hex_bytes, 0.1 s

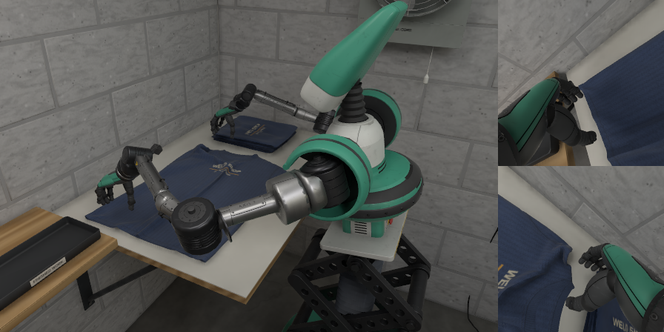R -102 658 1534, -4 100 2, -89 -4 45, 68, tips 15 5 125, 21 88 125, 4 88 125, -13 89 122, -27 87 110. L -386 665 1010, -3 100 2, 88 4 -47, 69, tips 15 -5 124, 21 -89 125, 4 -88 125, -13 -89 122, -27 -88 109. Base. Camera 1563, 1 47 88, 100 -1 0

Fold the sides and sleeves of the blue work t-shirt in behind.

80387F81B7CE8117BE4A38008008008008008008008008008008008008008008008007E883B80680D7FF490800800800800800800800800800800800800800800800800800800
